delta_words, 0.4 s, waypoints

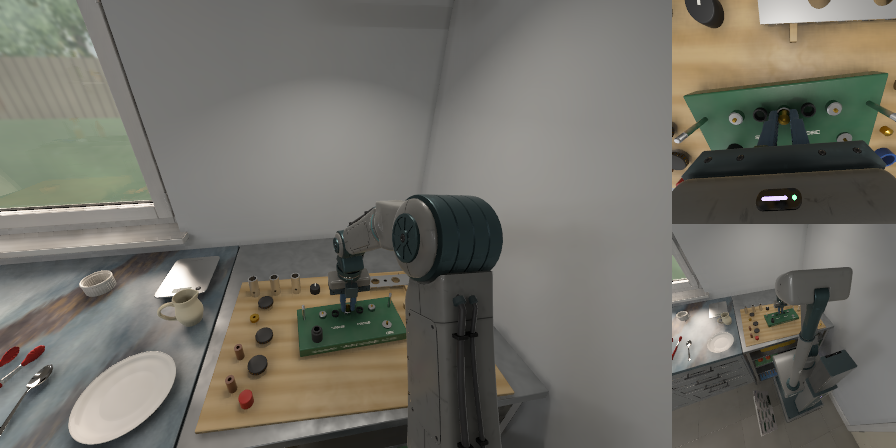R 35 570 537, 0 100 1, 99 0 16, 16. Base. Camera 1540, 0 48 88, 100 0 0

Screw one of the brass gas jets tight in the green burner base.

R up 1 near 1 cw 35 close 6 B500500500
